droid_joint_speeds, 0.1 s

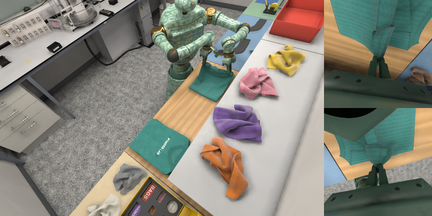R joints 102 6 -84 105 -136 128 25, 404 19 152, 5 -10 -99, 47 -87 12, 7. L joints 95 28 -76 97 106 -119 -48, 585 124 151, 33 6 -94, -44 89 -10, 9. Torso joints 246. Base. Camera 1260 -602 1054, -55 13 -82, 39 91 -12

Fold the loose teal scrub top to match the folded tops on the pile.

[-0.19, -0.25, -0.14, -0.10, -0.21, -0.03, 0.16, 0.94, -0.31, 0.33, 0.10, 0.29, -0.26, 0.27, -0.21, 0.93, -0.001, 0.000, 0.000, 0.00]
